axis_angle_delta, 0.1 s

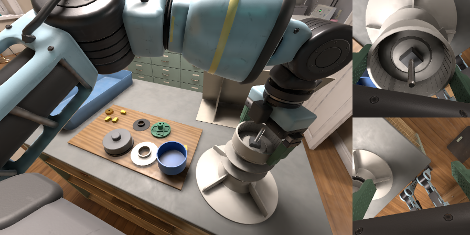R 439 -332 307, 0 0 -100, -57 -82 0, 110. L 484 -65 201, 0 0 -100, -81 -58 0, 103. Base. Head 23 42. Camera 206 32 473, 69 28 -67, 38 -92 0

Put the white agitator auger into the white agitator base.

right position: 0.0 0.0 0.0
left position: -0.1 0.0 -0.3; rotation: 0.89 -0.46 0.03 0.3; gripper: 9.7
base: 0.0 0.0 0.0
